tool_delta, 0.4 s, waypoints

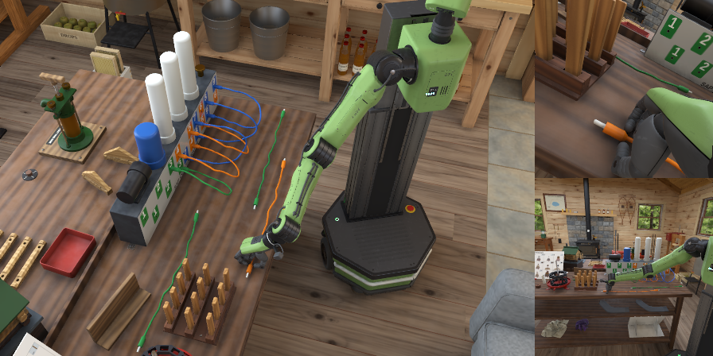R -53 1550 925, -5 99 -16, -96 0 27, 9, tips 17 30 106, 18 64 107, 6 44 74, -10 40 66. Base. Camera 2345, 0 76 65, 100 0 0

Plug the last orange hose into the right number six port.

R498501502500500500495t500504501i500496501m500501500r500500500 B500500500
